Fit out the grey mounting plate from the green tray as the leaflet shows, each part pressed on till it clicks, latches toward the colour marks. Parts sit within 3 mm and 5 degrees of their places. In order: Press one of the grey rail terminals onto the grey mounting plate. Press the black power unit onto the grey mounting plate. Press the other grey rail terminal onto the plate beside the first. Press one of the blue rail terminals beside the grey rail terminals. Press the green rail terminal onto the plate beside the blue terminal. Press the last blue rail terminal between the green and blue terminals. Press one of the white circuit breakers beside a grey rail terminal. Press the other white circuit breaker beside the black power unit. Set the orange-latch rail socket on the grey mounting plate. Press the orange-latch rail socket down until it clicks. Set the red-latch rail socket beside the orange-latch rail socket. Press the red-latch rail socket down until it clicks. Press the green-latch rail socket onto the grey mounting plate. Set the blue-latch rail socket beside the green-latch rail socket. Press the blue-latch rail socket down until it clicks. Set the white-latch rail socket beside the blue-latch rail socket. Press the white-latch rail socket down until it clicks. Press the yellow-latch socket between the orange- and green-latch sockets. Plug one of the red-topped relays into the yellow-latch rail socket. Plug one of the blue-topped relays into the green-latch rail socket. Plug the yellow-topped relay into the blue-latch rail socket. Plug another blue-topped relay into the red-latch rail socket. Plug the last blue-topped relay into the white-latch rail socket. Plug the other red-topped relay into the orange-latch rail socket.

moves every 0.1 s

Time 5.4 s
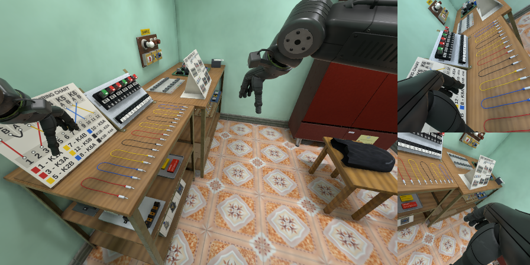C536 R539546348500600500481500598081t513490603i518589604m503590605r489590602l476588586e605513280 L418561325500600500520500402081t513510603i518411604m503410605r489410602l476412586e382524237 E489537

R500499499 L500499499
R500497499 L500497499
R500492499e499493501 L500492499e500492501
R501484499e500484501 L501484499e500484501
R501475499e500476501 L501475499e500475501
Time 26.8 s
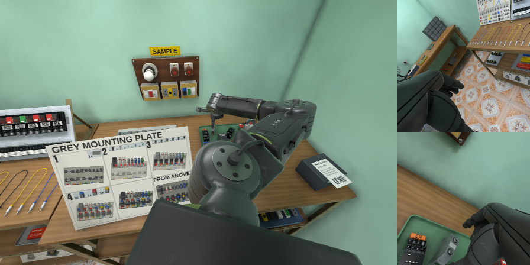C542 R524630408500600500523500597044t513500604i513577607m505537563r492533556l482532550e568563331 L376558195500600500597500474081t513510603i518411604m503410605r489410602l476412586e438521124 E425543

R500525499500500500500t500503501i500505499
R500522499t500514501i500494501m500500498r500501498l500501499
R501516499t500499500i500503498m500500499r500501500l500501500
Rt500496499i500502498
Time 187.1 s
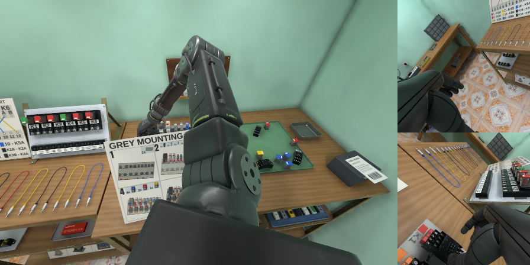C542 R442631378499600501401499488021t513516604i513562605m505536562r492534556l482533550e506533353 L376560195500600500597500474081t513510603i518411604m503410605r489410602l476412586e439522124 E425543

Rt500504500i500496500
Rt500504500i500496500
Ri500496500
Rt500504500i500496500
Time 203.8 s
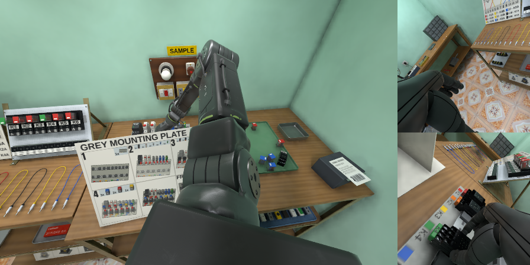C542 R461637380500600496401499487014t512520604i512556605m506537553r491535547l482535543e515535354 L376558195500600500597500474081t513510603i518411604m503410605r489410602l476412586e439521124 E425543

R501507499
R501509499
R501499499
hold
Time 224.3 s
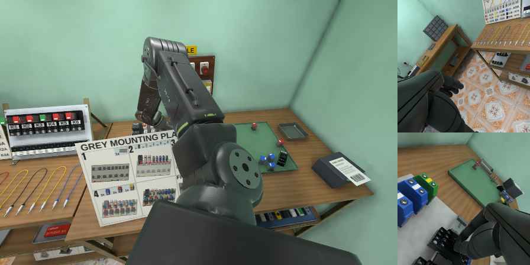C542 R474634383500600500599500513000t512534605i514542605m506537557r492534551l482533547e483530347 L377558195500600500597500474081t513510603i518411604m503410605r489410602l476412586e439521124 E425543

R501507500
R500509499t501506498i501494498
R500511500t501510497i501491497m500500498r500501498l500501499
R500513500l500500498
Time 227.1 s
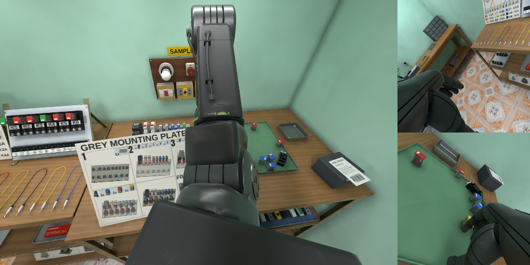C542 R535628372500600500598500482028t512511605i512567605m505536562r491534555l482533550e511515347 L376559195500600500597500474081t513510603i518411604m503410605r489410602l476412586e439521124 E425543

R572499487500510499500
R572499487500510500500
R572499487500510500500
R572500487500510499500
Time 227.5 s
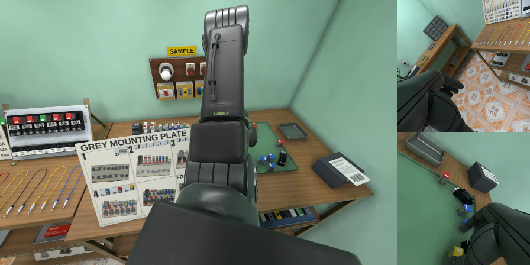C542 R558628367499600500596501471028t512511605i512567605m505536562r491534555l482533550e519516347 L376559195500600500597500474081t513510603i518411604m503410605r489410602l476412586e439521124 E425543

R572500487500510499500
R571500487501510499500
R571501487501510499500
R569502487500510499500
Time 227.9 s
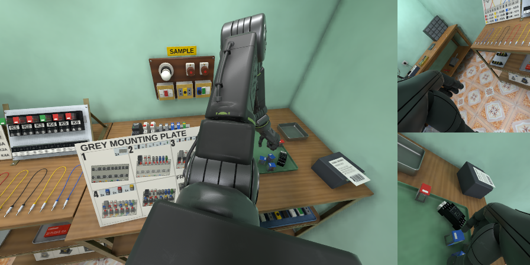C542 R580628363499600500592501460028t512511605i512567605m505536562r491534555l482533550e530520347 L376559195500600500597500474081t513510603i518411604m503410605r489410602l476412586e438521124 E425543

R564503488500509499500
R555506490500507499500
R540510493500505499500
R525513496
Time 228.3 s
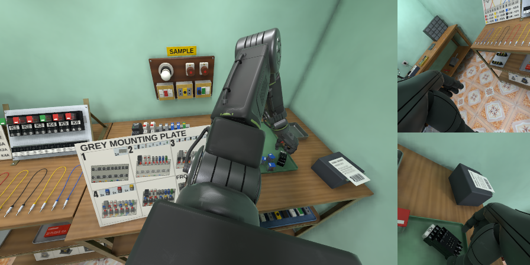C542 R600631360500600499588500452028t512511605i512567605m505536562r491534555l482533550e539527347 L376559195500600500597500474081t513510603i518411604m503410605r489410602l476412586e438521124 E425543

R512510498
hold
hold
R501500499501501500500
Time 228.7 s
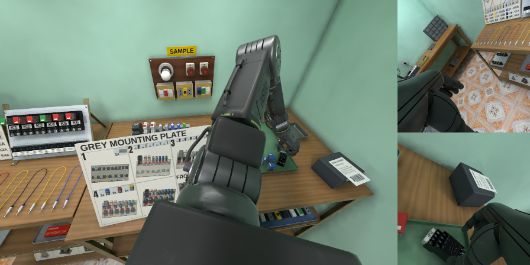C542 R602633360500600499587500451028t512511605i512567605m505536562r491534555l482533550e541530347 L376559195500600500597500474081t513510603i518411604m503410605r489410602l476412586e438521124 E425543

hold
hold
R500505499500500500500
R499511499
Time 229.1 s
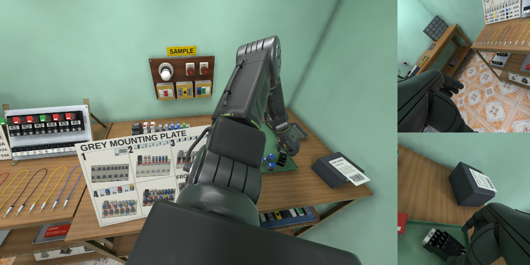C542 R602634360500600500587500450028t512511605i512567605m505536562r491534555l482533550e541531347 L376559195500600500597500474081t513510603i518411604m503410605r489410602l476412586e438521124 E425543

R499515499
R500515499
R500513499
R501510499
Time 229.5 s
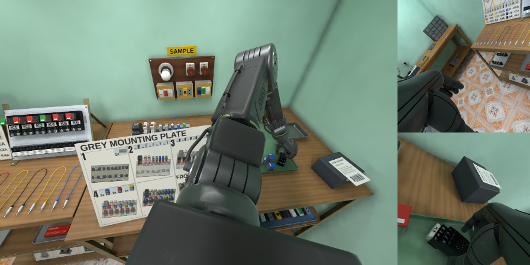C542 R601638359500600500587500451028t512511605i512567605m505536562r491534555l482533550e541535348 L376559195500600500597500474081t513510603i518411604m503410605r489410602l476412586e438521124 E425543

R501506499
hold
R500501499
hold
hold
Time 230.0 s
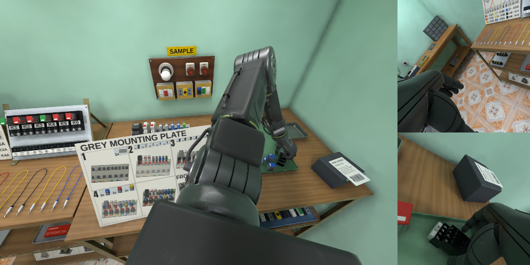C542 R602640359500600500587500451027t512512605i512567605m505536562r491534555l482533550e540537349 L376559195500600500597500474081t513510603i518411604m503410605r489410602l476412586e438521124 E425543

hold
Rt500503500i500497500
Rt500505500i500495500
Ri500495500
Rt500505500i500495500
Rt500504500i500495500
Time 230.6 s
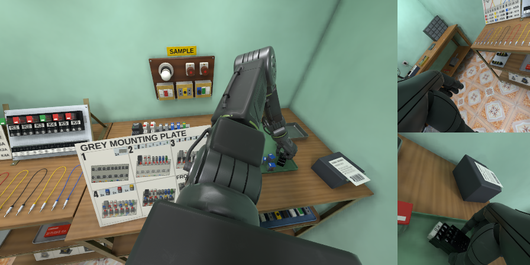C542 R602640359500600500587500451019t512517605i513561605m505536562r491534555l482533550e540537349 L376559195500600500597500474081t513510603i518411604m503410605r489410602l476412586e438521124 E425543

Rt500504500i500495500
Rt500505500i500494500
Rt500505500i500499500
Rt501506499i501493499
Rt502517495i503482494m500500498r500500498l501500498
Rt503526490i504472488m501500497
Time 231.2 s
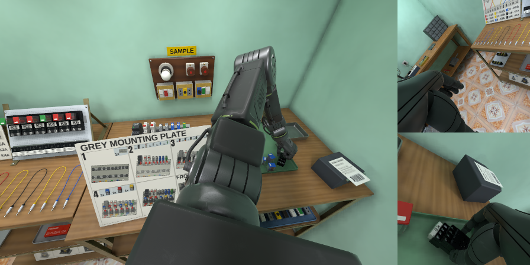C542 R602640359500600500587500451014t512520605i513559606m505536562r491534555l482533550e540537349 L376559195500600500597500474081t513510603i518411604m503410605r489410602l476412586e438521124 E425543

Rt503528489i504471487r500500497
R501498499t503529488i503471487m500500497l501500498
R500493499m500500497r500500498
R500486499t505529489r500500498l500500498
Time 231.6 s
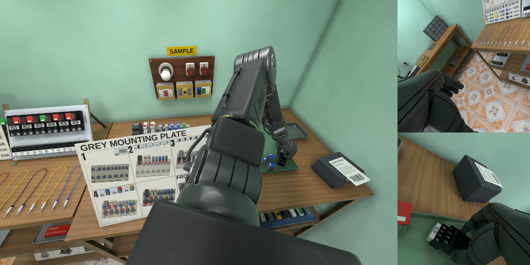C542 R602639359500600500587500451013t511521604i514557605m505536558r491534552l483533547e540536349 L376559195500600500597500474081t513510603i518411604m503410605r489410602l476412586e438521124 E425543

R500476499m500500497r500500498l500500498
R500467499
R493460501500505500500i504472488m500500497r500501498l500501498
R483457503500511500500
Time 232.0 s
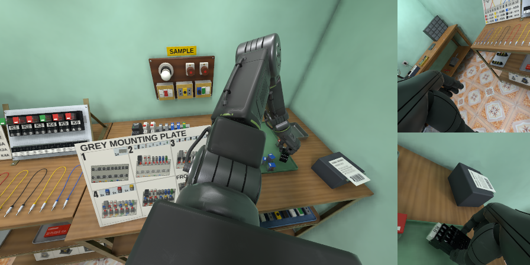C542 R601630360500600500586500450013t512521604i513556605m505536555r492534550l482533545e540528347 L376559195500600500597500474081t513510603i518411604m503410605r489410602l476412586e438521124 E425543

R467464506500521500500
R454473508500529501500m500501499r500501498l500501499
R444484510500534501500
R441490512500537501500
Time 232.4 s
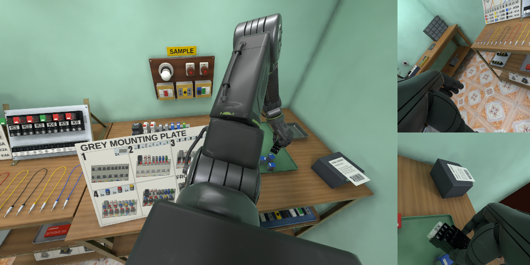C542 R589621362501600501570500428013t513521604i512556605m505537553r492535548l482534543e536520345 L376559195500600500597500474081t513510603i518411604m503410605r489410602l476412586e438521124 E425543

R439495512499538501500
R439497512499538501500
R439499511499538501500
R439499511500538501500
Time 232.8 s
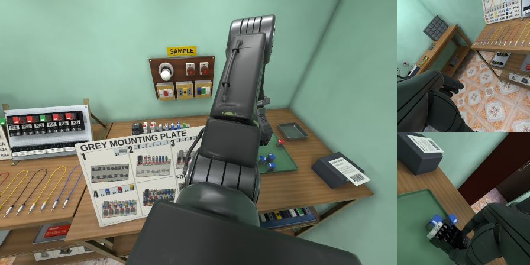C542 R569619366501600500535500406014t513521604i512556605m505537553r492535547l482535543e533520346 L376559195500600500597500474081t513510603i518411604m503410605r489410602l476412586e438521124 E425543

R440499511500539501500
R439499511500539502500
R440500511500539502500
R440500511500538502500
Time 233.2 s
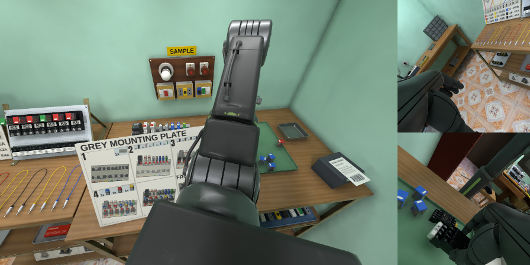C542 R550619370501600500493500400014t513521604i512556605m505537553r492535547l482535543e531521347 L376559195500600500597500474081t513510603i518411604m503410605r489410602l476412586e438521124 E425543

R440500511500538501500
R440499511500538501500t502530488m500501500r500501499
R440499511500539501500
R439499511500539502500
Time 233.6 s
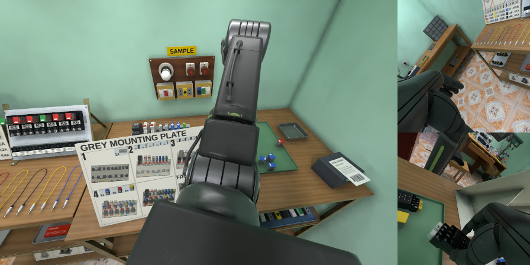C542 R533619374501600500458501409014t513521604i512556605m505538553r492536547l482535543e530522347 L376559195500600500597500474081t513510603i518411604m503410605r489410602l476412586e438521124 E425543

R439500511500539502500
R440501511500539501500
R440502511500539501500
R440503511500539501500
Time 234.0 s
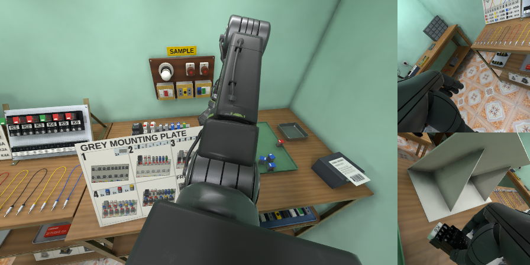C542 R511620378501600500421501439014t512521604i512557605m505538553r492536547l482535543e529520347 L376559195500600500597500474081t513510603i518411604m503410605r489410602l476412586e438521124 E425543

R440506511500538501500
R442510511501537501500
R450519509501532501500
R462527507501525501500
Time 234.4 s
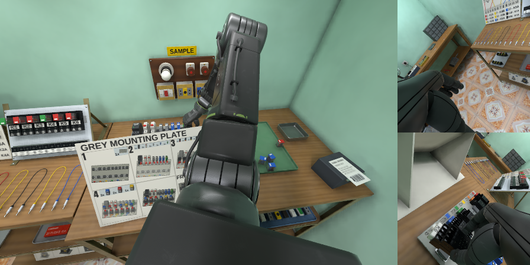C542 R493623382501600500403501474014t512521604i512557605m505538553r492536547l482535543e527521348 L376559195500600500597500474081t513510603i518411604m503410605r489410602l476412586e439521124 E425543

R477531504500516502500
R489529502
R496520500501504501500
R499510499
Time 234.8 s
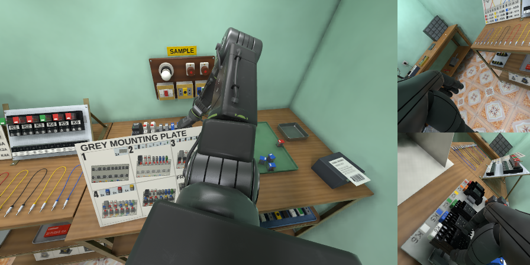C542 R487633383500600499401500488014t512521604i512557605m505538553r492536547l482535543e527528350 L376559195500600500597500474081t513510603i518411604m503410605r489410602l476412586e439521124 E425543

hold
hold
hold
hold
R501500499499500500500
